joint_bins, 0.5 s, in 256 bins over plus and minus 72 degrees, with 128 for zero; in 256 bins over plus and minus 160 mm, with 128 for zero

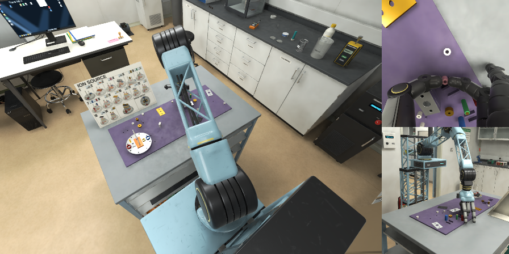R joints 15 62 -15 78 19 42 2, 787 -319 18, 0 0 -100, 79 -61 0, 9, tips 0 -18 157, 30 99 174, 0 15 159, -30 108 170. Torso joints 631. Base. Camera 1 159 914, 49 -36 -80, -59 -81 0

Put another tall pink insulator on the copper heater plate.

125 118 124 133 128 134 130 0 128 127 129 128 128 128 128 130 129 128 127 128 128 128 128 128
